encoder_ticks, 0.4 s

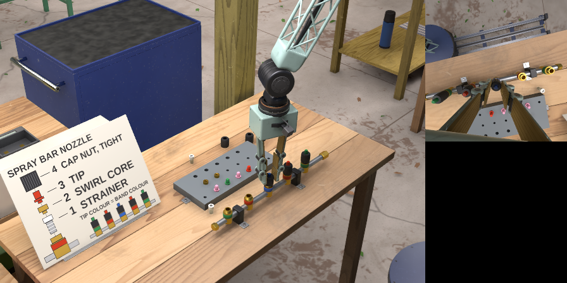R joints -15 49 105 0 26 -100, 769 191 110, 0 0 -100, 91 42 0, 30. Torso joints 249. Base. Camera 890 1667 1248, 3 -82 -57, -100 -4 0
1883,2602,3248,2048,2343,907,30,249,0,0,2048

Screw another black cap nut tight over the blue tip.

1883,2602,3247,2048,2344,1014,20,249,0,0,2048
